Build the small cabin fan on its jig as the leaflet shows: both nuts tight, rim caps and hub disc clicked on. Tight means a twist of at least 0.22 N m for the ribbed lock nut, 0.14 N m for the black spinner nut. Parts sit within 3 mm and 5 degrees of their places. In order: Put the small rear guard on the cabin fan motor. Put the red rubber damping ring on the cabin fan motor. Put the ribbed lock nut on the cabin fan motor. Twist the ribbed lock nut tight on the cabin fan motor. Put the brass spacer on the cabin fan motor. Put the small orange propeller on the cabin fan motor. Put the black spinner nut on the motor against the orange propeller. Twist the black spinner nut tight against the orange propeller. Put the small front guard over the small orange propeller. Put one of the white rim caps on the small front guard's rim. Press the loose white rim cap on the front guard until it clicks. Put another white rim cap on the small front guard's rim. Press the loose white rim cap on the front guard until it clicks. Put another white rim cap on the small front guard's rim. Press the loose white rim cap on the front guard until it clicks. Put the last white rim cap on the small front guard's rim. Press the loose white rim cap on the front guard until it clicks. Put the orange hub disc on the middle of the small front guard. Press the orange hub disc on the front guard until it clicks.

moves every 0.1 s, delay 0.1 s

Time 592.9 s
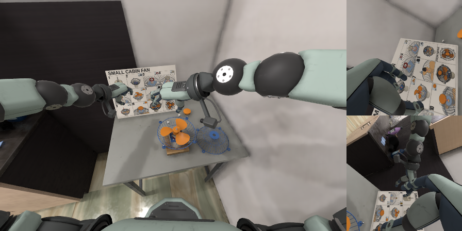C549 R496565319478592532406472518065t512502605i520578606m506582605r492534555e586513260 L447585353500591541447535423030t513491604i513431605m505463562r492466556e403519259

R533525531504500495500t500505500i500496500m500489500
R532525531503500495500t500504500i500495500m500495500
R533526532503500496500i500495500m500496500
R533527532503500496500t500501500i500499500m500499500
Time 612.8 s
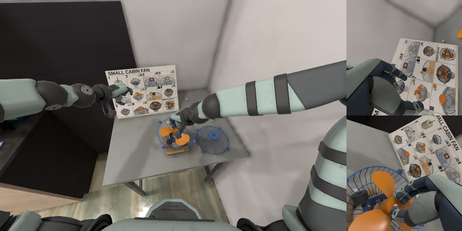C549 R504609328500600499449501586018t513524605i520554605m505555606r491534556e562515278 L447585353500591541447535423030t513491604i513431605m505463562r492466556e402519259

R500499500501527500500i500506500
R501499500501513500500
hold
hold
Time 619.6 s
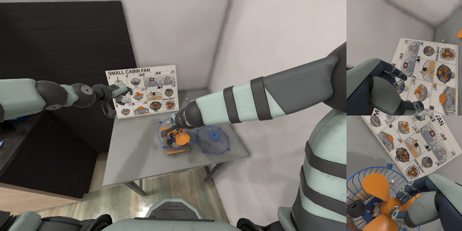C549 R503609328500600500478500598023t513522604i520557606m505557605r492534555e554514277 L447585353501591541447535423030t513491604i513431605m505463562r492466556e403519259

Rt500497500
hold
R501500498
R500500498500498500500
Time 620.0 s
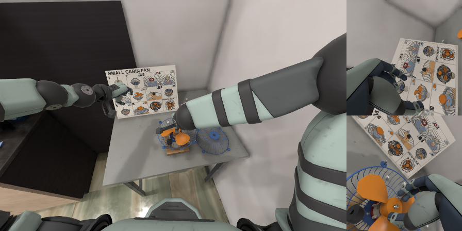C549 R503609328500600500489500599031t512517604i520561606m505561605r492534555e548513276 L447585353500591541447535423030t513491604i513431605m505463562r492466556e403519259

R500500499500489500500
R501500499500476501500
R502500499500461501500
R502499499500451501500
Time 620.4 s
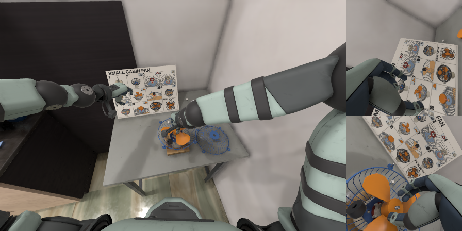C549 R503609328500600499465501594031t512517604i520561606m505561605r492534555e554514277 L447585353501591541447535423030t513491604i513431605m505463562r492466556e403519259

R502499499500446501500
R501499499500444501500e535525516
R500499499500443501500
R501499499500443501500
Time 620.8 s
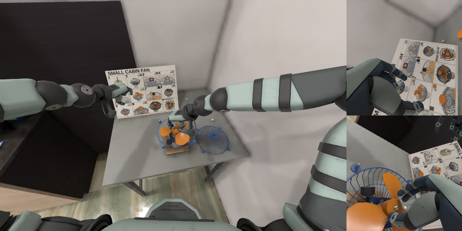C549 R503609328500600499409501542031t512517604i520561606m505561605r492534555e572521282 L446585353500591541447535423030t513491604i513431605m505463562r492466556e402519259

R501499499500444501500
R501500498500444501500
R501500498500444500500
R502500498500446500500t500502500i500497500m500498500
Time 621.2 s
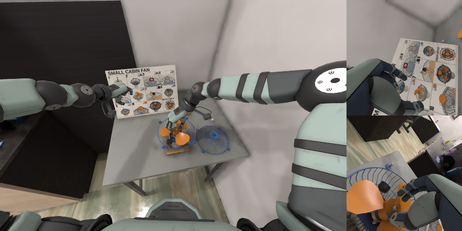C549 R503609328500600500412500452031t512517604i520561606m505561605r492534555e564530292 L447585353500591541447535423030t513491604i513432605m505463562r492466556e403519259

R501499498500456500500t500506500i500494500m500495500
R501499498500470500500i500494500m500495500
R501499498500494500500t500505500m500496500
R502500498500517500500t500504499i500496499m500498499
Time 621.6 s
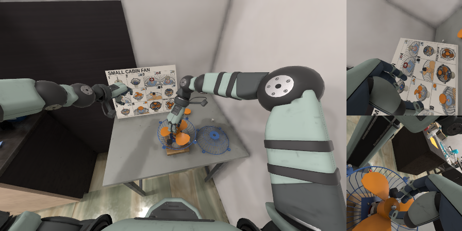C549 R504609328501600500442500419021t513522604i520556606m505556605r492534555e555533295 L447585353500591541447535423030t513491604i513431605m505463562r492466556e403519258

R502499499500538500500t500499500i500499500m500499500
R501499499500550500500t500501500i500499500m500499500e539490487
R500499499500555500500t500504499i500498499m500497499r500500499
R500499499500556500500t500499500i500500499m499500500r499500500
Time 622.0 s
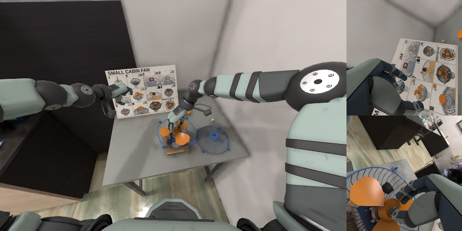C549 R503609328501600499407500464018t513524604i520554606m505555605r492534555e565530291 L447585353500591541447535423030t513491604i513431605m505463562r492466556e403519258

R500499499500556500500t500499500i500501500m500501500r500500501
R499499499501556499500t500498501m500501501r500500501
R499499500501556499500
R499499500501555500500
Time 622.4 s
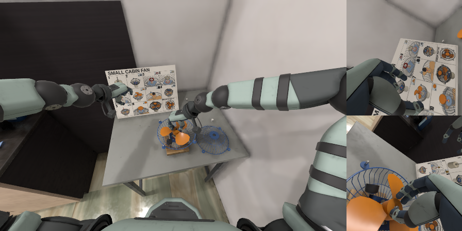C549 R503609328501600499410501544018t512524604i520555605m505555605r492534556e573523284 L446585353500591541447535423030t513491604i513431605m505463562r492466556e402519259

R500500500500555500500
R500500500500554500500t500499500i500501500m500502500e449483491
R500499500501545500500t500495500i500505500m500505500
R499499500501531500500t500494500i500506500m500506500
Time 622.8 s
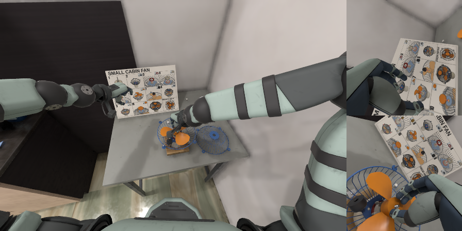C549 R503609328500600499473501596021t512523605i520556605m505556605r492534556e555514277 L447585353500591541447535423030t513491604i513431605m505463562r492466556e403519259

R500499499500507500500i500505500m500505500
R502500499500483500500t500497500
R503500499500463500500
R502500499500450501500
